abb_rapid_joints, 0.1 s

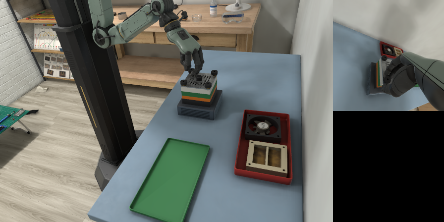R joints -3 -13 132 -15 -86 22, 458 -16 149, -1 0 -100, 93 -38 -1, 28, tips 19 32 149, 31 80 150, 8 80 150, -13 49 79. Torso joints 757. Camera 876 -818 623, -46 66 -60, 86 50 -12
MoveAbsJ [-2.8,-13.1,132.5,-14.8,-86.0,21.6], vmax, fine, tool0;
g_MoveTo 28.5;
Set_thumb [18.9,32.4,148.9];
Set_index [30.9,80.0,149.5];
Set_middle [8.4,79.9,149.5];
Set_ring [-13.4,48.7,78.9];
Set_torso [756.8];

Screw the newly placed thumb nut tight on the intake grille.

MoveAbsJ [4.6,-13.9,132.9,-1.6,-82.2,2.1], vmax, fine, tool0;
Set_thumb [19.1,32.5,148.9];
Set_index [31.0,79.8,149.6];
Set_middle [8.2,79.7,149.8];
Set_ring [-13.4,48.6,78.3];
